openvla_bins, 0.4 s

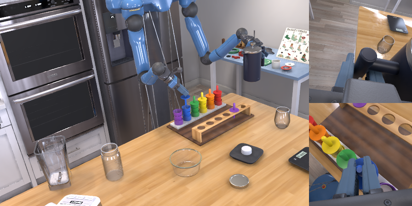R 187 -61 1981, 74 62 26, -6 45 -89, 13. L 689 -300 2080, 51 71 -49, -84 28 -47, 24. Base. Camera 1049, -11 -89 -44

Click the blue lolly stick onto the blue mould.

133 159 145 128 127 126 19 128 128 128 128 128 128 0 128 128 128
